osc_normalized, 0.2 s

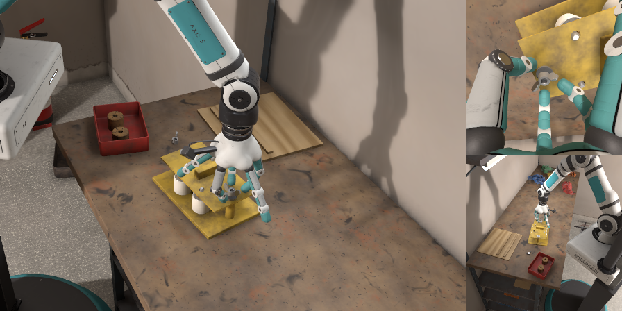R 566 14 89, 0 0 -100, 51 86 0, 41, tips 0 -29 146, 108 -35 133, 17 23 146, -17 23 146, -107 -35 134. Base. Camera 583 -946 948, -2 78 -62, 100 7 7

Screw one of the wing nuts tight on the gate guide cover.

[0.000, 0.000, 0.000, 0.000, 0.000, 0.000, 0.45, 0.000, 0.000, 0.000, 0.005, -0.004, -0.008, 0.000, 0.000, 0.000, 0.000, 0.000, 0.000, -0.012, -0.005, -0.012, 0.000, 0.000, 0.000]
